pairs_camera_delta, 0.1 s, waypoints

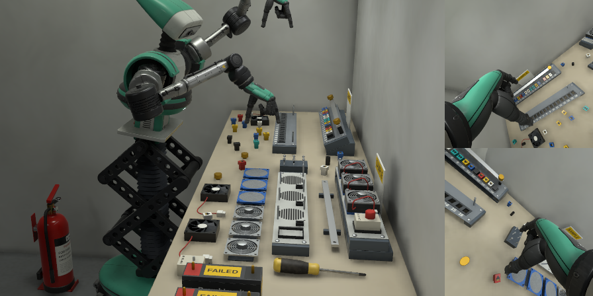R 137 -95 1851, 2 95 31, 100 0 -6, 63, tips 15 -7 125, 15 99 126, 6 43 75, -10 40 66, -21 39 60. L 209 -470 2083, 1 95 31, -98 -5 19, 63, tips 15 7 125, 16 -99 126, 6 -43 75, -10 -40 67, -21 -39 59. Base. Camera 1509, -1 -95 -31

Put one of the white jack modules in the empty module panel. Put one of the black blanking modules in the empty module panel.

R: position x=+27 y=+4 z=+75 rotation rx=-0.1 ry=+0.0 rz=+0.0 grip=-21 thumb thumb_x=+0 thumb_y=+16 thumb_z=+0 index index_x=+0 index_y=-16 index_z=+0 middle middle_x=+0 middle_y=+0 middle_z=+0 ring ring_x=+0 ring_y=+0 ring_z=+0 little little_x=+0 little_y=+0 little_z=+0 | L: position x=+42 y=+61 z=+35 rotation rx=-0.1 ry=-0.8 rz=-0.1 grip=-21 thumb thumb_x=+0 thumb_y=-16 thumb_z=+0 index index_x=+0 index_y=+16 index_z=+0 middle middle_x=+0 middle_y=+0 middle_z=+0 ring ring_x=+0 ring_y=+1 ring_z=+0 little little_x=+0 little_y=+0 little_z=+0 | base forward=+0 left=+0 turn_left=+0.0
